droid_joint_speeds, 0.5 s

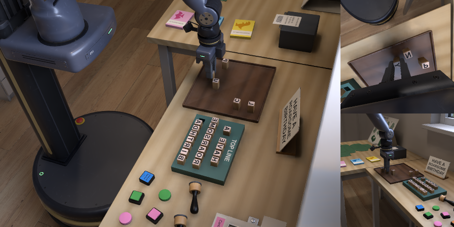R joints -10 60 85 1 35 14, 525 84 35, 0 1 -100, 7 100 1, 18. Torso joints 547. Base. Camera 850 -839 869, -33 62 -72, 92 37 -10

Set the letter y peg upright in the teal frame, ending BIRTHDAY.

[0.00, -0.10, 0.03, 0.00, 0.06, 0.01, 1.00, 0.000, 0.000, 0.000, 0.000]
